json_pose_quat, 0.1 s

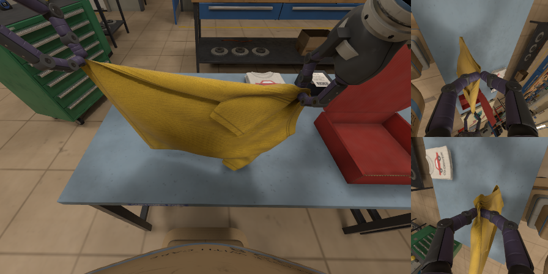R 360 -190 298, 42 0 -91, -91 0 -42, 0, tips 0 -10 144, 0 7 143. L 365 211 363, 42 -30 -86, 91 7 42, 0, tips 0 9 144, 0 -6 143. Base. Head 0 52. Camera 103 1 485, 61 0 -79, 0 -100 0
{"right": {"position": [0.360, -0.190, 0.298], "rotation": [0.152, -0.690, 0.691, -0.150], "gripper": 0.000, "thumb": [0.000, -0.010, 0.144], "index": [0.000, 0.007, 0.143]}, "left": {"position": [0.365, 0.211, 0.363], "rotation": [0.263, 0.682, 0.681, 0.044], "gripper": 0.000, "thumb": [0.000, 0.009, 0.144], "index": [0.000, -0.006, 0.143]}, "base": [0.000, 0.000, 0.000], "head": [-0.001, 0.907]}

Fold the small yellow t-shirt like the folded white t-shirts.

{"right": {"position": [0.350, -0.188, 0.315], "rotation": [0.166, -0.687, 0.688, -0.164], "thumb": [0.000, 0.009, 0.134], "index": [0.000, -0.020, 0.128]}, "left": {"position": [0.355, 0.213, 0.382], "rotation": [0.283, 0.678, 0.677, 0.046], "thumb": [0.000, -0.009, 0.134], "index": [0.000, 0.020, 0.127]}}
